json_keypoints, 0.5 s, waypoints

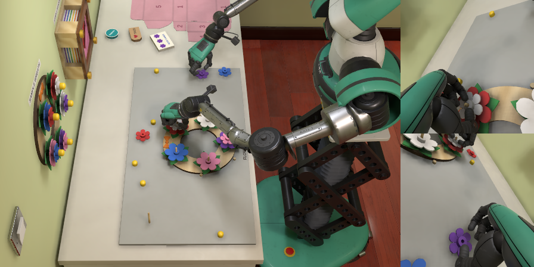R 461 -332 27, 1 0 -100, 76 65 1, 16, tips 17 25 107, 17 68 108, 6 43 74, -10 41 66, -21 39 59. L 553 -43 45, 0 1 -100, -78 63 0, 6, tips 18 -30 106, 18 -59 108, 6 -43 71, -10 -41 64, -22 -40 58. Base. Camera 521 1194 1491, -3 -64 -77, -100 1 2
{"right": {"points": [459.1, -332.5, 146.7, 447.2, -344.0, 26.5, 474.3, -320.6, 27.0], "thumb": [17.3, 24.9, 106.8], "index": [17.0, 68.3, 107.9], "middle": [5.8, 43.2, 73.7], "ring": [-9.7, 40.8, 65.6], "little": [-21.5, 39.2, 59.2]}, "left": {"points": [553.4, -44.0, 164.8, 543.0, -35.3, 44.9, 563.3, -51.5, 44.7], "thumb": [18.0, -30.0, 106.4], "index": [18.2, -59.0, 107.7], "middle": [6.4, -43.0, 71.3], "ring": [-9.6, -40.9, 64.1], "little": [-21.6, -39.6, 57.6]}, "base": [0.0, 0.0, 0.000]}

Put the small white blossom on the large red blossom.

{"right": {"points": [459.6, -332.5, 146.6, 447.7, -343.9, 26.4, 474.8, -320.5, 26.8], "thumb": [16.9, 25.4, 106.3], "index": [17.0, 68.6, 107.8], "middle": [5.7, 43.2, 73.8], "ring": [-9.7, 40.8, 65.7], "little": [-21.1, 39.3, 58.8]}, "left": {"points": [554.3, -45.1, 168.5, 545.7, -36.4, 48.5, 562.3, -52.5, 48.4], "thumb": [17.1, -32.9, 105.4], "index": [18.2, -56.9, 106.6], "middle": [6.4, -43.3, 70.8], "ring": [-9.6, -40.9, 63.1], "little": [-21.2, -39.5, 57.2]}, "base": [-0.1, -0.1, 0.000]}
